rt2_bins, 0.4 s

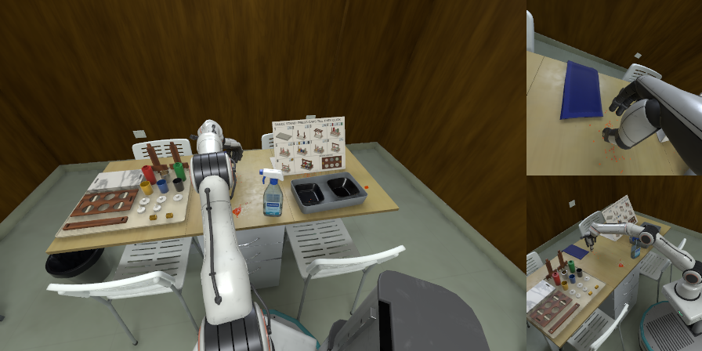R 504 -719 75, 0 1 -100, 2 -100 -1, 44, tips 22 34 177, 30 99 178, 6 99 178, -18 100 173, -39 103 155. Base. Head -68 39. Camera -27 74 754, 28 -72 -64, -93 -37 0

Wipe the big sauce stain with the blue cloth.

0 133 124 125 130 129 134 174 128 128 128 128 128 128 128 128 128 128 128 128 128 128 128 128 128 128 128 128
